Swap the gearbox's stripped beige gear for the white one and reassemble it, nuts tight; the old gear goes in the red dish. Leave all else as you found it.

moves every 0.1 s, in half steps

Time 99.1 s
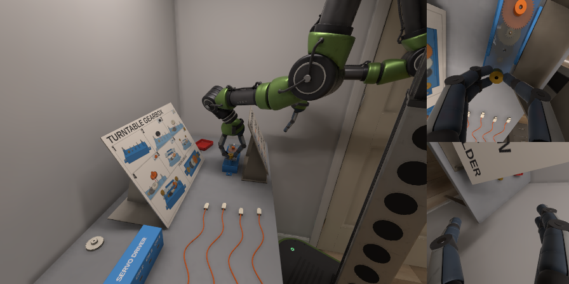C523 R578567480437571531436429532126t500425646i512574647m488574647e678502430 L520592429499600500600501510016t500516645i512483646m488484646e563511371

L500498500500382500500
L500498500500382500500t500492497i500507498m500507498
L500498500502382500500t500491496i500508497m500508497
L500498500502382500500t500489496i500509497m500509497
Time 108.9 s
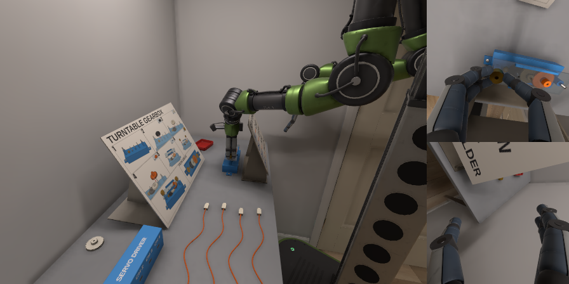C523 R578567480437571531437429532126t500425646i512574647m488574647e678502430 L519591429501600499500501600014t500516644i512484646m488485646e578511357

L498498498502406502500
L498498498502442502500
hold
L500498498t500491497i500505498m500505498
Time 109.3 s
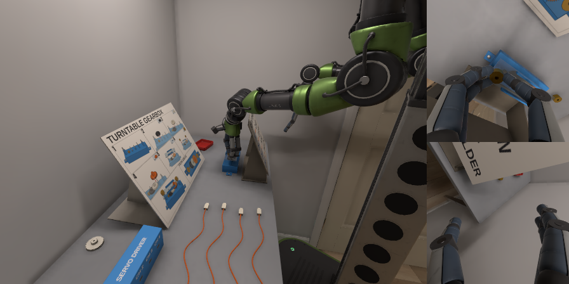C523 R578567480437571531437429532126t500425646i512574647m488574647e678502430 L519591429501600500466501594014t500516644i512484646m488485646e581510353

Lt500492497
Lt500491497
L500498498500502500500t500496499i500503499m500503499
L500498498500504500500t500499500i500501500m500501500
L500498498500526500500t500501500i500499500m500499500
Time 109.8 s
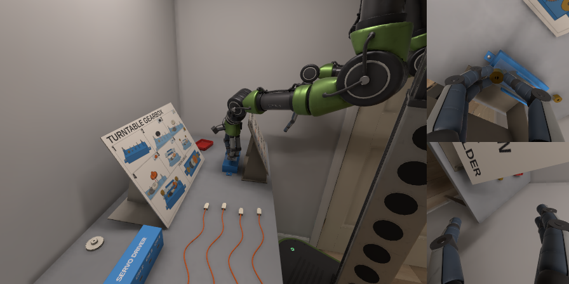C523 R578567480437571531437429532126t500425646i512574647m488574647e678502430 L519591429501600500467501594016t500517645i512483646m488485646e581510353

L502500498500562500500t500503500i500497500m500497500
L502500498500596500500t500504500i500496500m500496500
L502500498502620500500m500496500
L502498500502632500500t500502499
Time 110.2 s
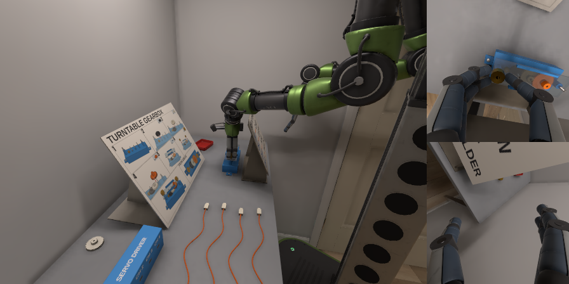C523 R578567480437571531437429531126t500425646i512574647m488574647e678502430 L519591429500600499512501599023t500521645i512480646m488481646e578511357

L502498500502638498500t500500499
L502498500500640498500t500501500i500499500m500498500
L502498498500640498500i500499500m500498500
L500498498498642500500
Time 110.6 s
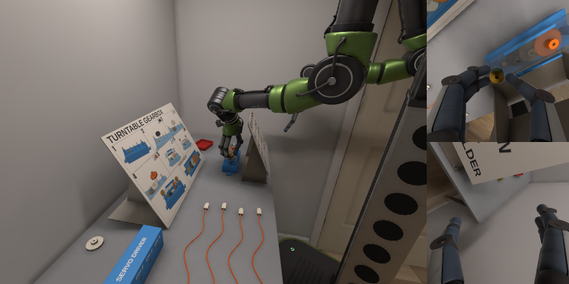C523 R578567480437571531437429532126t500425646i512574647m488574647e678502430 L520591429499600500581500559026t500522645i512479646m488479646e569512365

L501498496498642500500t500501501i500499500
L501498496498630500500m500499500
L503498496498590498500
hold
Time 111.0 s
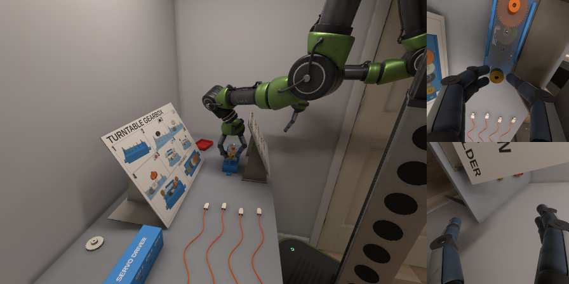C523 R578567480437571531436429532126t500425646i512574647m488574647e678502430 L520591429499600501599501488028t500523645i512478646m488478646e562511372

L502500498498514500500
hold
hold
Lt500495500i500504500m500505500
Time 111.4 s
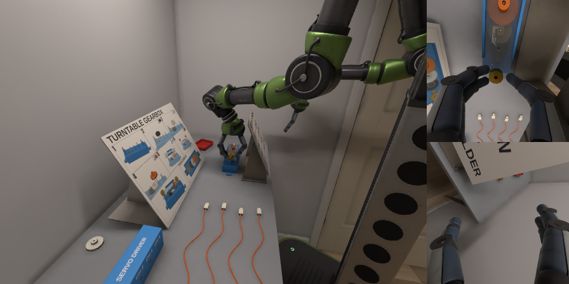C523 R578567480437571531437429532126t500425646i512574647m488574647e678502430 L520591429500600500598500482028t500523646i512478646m488478646e561511373

hold
Lt500495500i500504500
Lt500495500i500504500m500505500
L500498498t500495500i500505500m500505500
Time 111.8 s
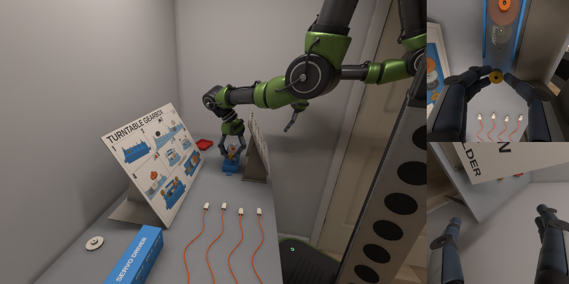C523 R578567480437571531436429532126t500425646i512574647m488574647e678502430 L520591429500600500598500482019t500518646i512481647m488482647e561511373

Lt500499500i500501500m500501500
Lt500494497i500504498m500504498
Lt500489495i500507497m500507497
L502500498500492500500t500487494i500510496m500509496
L500498500500458500500
